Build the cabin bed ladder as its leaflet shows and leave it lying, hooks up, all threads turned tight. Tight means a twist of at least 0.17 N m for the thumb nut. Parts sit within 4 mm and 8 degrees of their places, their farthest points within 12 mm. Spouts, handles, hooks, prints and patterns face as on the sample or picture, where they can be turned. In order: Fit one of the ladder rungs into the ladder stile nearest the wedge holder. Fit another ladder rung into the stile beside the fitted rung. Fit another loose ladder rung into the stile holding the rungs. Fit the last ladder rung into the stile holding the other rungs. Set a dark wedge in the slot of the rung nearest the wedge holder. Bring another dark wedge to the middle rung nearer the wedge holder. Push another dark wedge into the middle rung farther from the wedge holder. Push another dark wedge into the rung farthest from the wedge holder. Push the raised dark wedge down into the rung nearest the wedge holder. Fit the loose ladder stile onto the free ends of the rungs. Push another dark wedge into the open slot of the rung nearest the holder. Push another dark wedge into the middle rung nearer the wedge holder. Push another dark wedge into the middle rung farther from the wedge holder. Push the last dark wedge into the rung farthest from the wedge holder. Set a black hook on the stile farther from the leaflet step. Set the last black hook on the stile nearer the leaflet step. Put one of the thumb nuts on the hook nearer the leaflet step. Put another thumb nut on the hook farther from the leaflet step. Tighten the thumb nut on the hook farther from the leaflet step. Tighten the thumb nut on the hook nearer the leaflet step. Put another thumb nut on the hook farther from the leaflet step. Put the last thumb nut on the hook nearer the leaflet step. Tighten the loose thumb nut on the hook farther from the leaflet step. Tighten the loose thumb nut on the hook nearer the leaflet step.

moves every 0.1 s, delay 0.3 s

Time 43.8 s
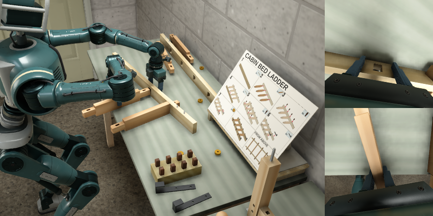C537 R448736565500600500555500416023e464667494 L491737593497600497554499416075e422674622

R508499506
R508499506500500499500
R507499505
R507499505
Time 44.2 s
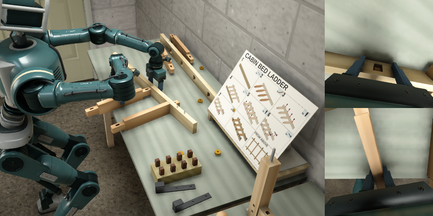C537 R451736568500600500555500417023e464667495 L491737593497600497554499416075e422674622

hold
R501499501
hold
hold
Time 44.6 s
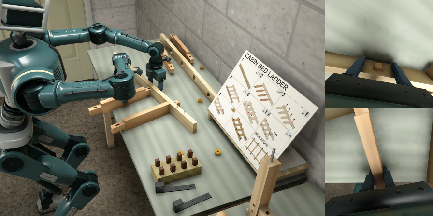C537 R454736570500600499555499417023e464667497 L491737593497600497554499416075e422674622

hold
R507499505 L499500499
R513499509 L498500499
R515499510 L498500499
R514498509
R508498505e499496507
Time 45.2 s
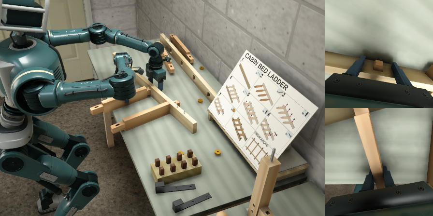C537 R457736572500600499555500417023e464668498 L490737593497600497554499416075e422674622

R504499502
hold
hold
hold
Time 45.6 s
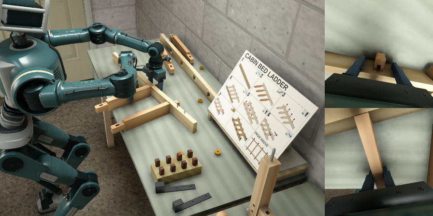C537 R460736574500600499555500417023e464668501 L491737594498600497555499416075e422674623

R502499500 L499500498
R501499500 L500500499
hold
R500498500
hold
L500500500
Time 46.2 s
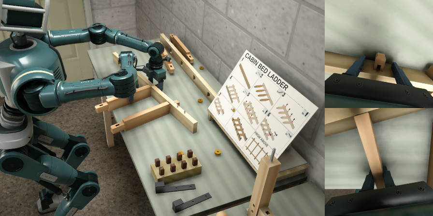C537 R461736574500600499555500417023e464668501 L491737594497600497555499416075e422674622

hold
hold
L502500501
R501500499500499500519 L503500502
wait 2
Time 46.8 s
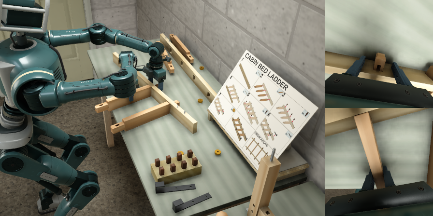C537 R461736574500600499555500417023e464667501 L491737594497600497554499416075e422674622

R499500500
hold
hold
hold
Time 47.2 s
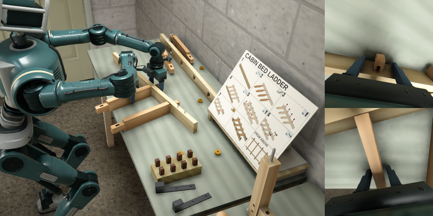C537 R461736574500600499556500417042e464668501 L491737594497600497554499416075e423675621

R500490500 L500489500
R500479500 L500476500
R500468500 L500464500
R500462500 L500459500
R500467500 L499465500
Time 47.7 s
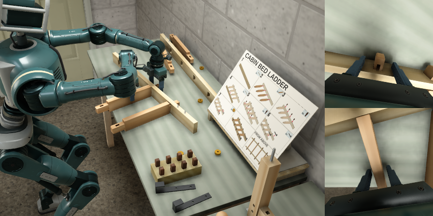C537 R461732574500600499556500417042e464667501 L492734594497600497554499416075e423674621

R500478500 L499476500
R500489501 L500488500
hold
R500500500
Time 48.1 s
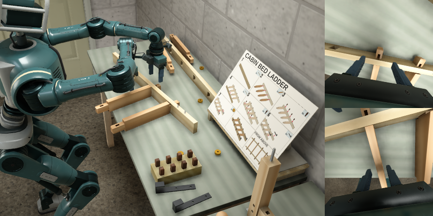C537 R460718574500600499556500417042e463660500 L491718594497600497554499416075e422666621

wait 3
B501501500
B504505500
B508510500
B512515501
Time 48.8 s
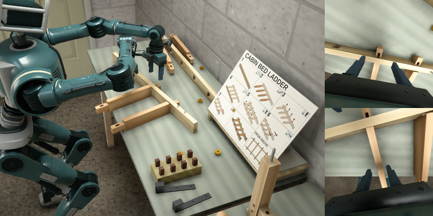C537 R461716574500600499556500417042e463659500 L491716594497600497554499416075e422665621

B515520501
B518525500
B521528500
B523531501
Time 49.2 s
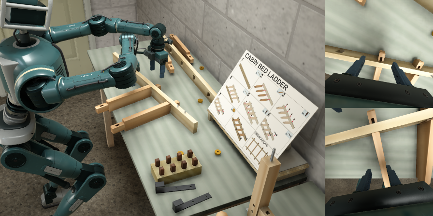C537 R463716580500600499556500417042e465659505 L493716600497600497554499416075e424665626

B525533501
B526534500
B527535500
B527536501
